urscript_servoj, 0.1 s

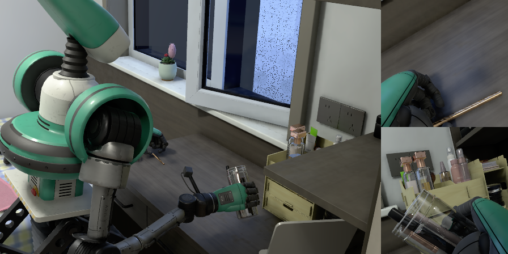R joints -15 13 -13 118 101 27 -45, 501 -188 94, 86 32 -39, 49 -71 51, 28, tips 15 21 123, 21 68 124, 5 59 124, -12 64 121, -27 78 109. L joints 68 78 -90 98 82 -23 18, 498 340 6, -4 -25 -97, -99 12 1, 13, tips 17 -27 107, 17 -66 108, 7 -43 74, -10 -40 66, -21 -39 59. Torso joints 230. Base. Camera -364 -1079 781, 55 75 -37, 82 -58 3
servoj([-0.2647, 0.2196, -0.2205, 2.0548, 1.7584, 0.4656, -0.7800]) # right
rq_move(181) # right
set_thumb([0.015, 0.021, 0.123]) # right
set_index([0.021, 0.068, 0.124]) # right
set_middle([0.005, 0.059, 0.124]) # right
set_ring([-0.012, 0.064, 0.121]) # right
set_little([-0.027, 0.078, 0.109]) # right
servoj([1.1885, 1.3626, -1.5736, 1.7149, 1.4376, -0.3998, 0.3183]) # left
rq_move(221) # left
set_thumb([0.017, -0.027, 0.107]) # left
set_index([0.017, -0.066, 0.108]) # left
set_middle([0.007, -0.043, 0.074]) # left
set_ring([-0.010, -0.040, 0.066]) # left
set_little([-0.021, -0.039, 0.059]) # left
set_torso([0.230])
set_base([0.000, 0.000, 0.0000])

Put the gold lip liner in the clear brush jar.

servoj([-0.2658, 0.2200, -0.2202, 2.0567, 1.7611, 0.4658, -0.7830]) # right
rq_move(221) # right
set_thumb([0.015, 0.049, 0.116]) # right
set_index([0.021, 0.052, 0.120]) # right
set_middle([0.005, 0.050, 0.121]) # right
set_ring([-0.011, 0.057, 0.119]) # right
set_little([-0.027, 0.076, 0.109]) # right
servoj([1.1713, 1.3491, -1.5798, 1.6969, 1.4300, -0.3763, 0.3184]) # left
rq_move(220) # left
set_thumb([0.017, -0.026, 0.107]) # left
set_index([0.017, -0.067, 0.107]) # left
set_little([-0.021, -0.040, 0.059]) # left
set_base([0.000, 0.000, -0.0001])
